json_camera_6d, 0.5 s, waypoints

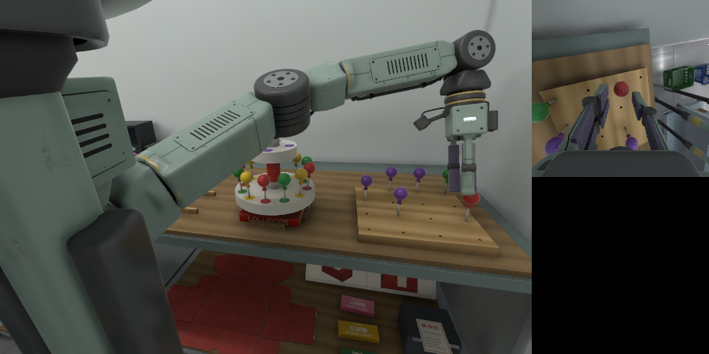R 389 14 513, 5 100 5, -45 7 -89, 38. Base. Camera 335, -6 -92 -38
{"arm": {"position": [0.389, 0.014, 0.513], "rotation": [0.894, -0.019, -0.449, -0.446, 0.071, -0.892], "gripper": 0.038}, "base": [0.000, 0.000, 0.000]}

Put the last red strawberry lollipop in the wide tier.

{"arm": {"position": [0.396, 0.029, 0.509], "rotation": [0.891, -0.020, -0.453, -0.450, 0.072, -0.890], "gripper": 0.034}, "base": [0.000, 0.000, 0.000]}
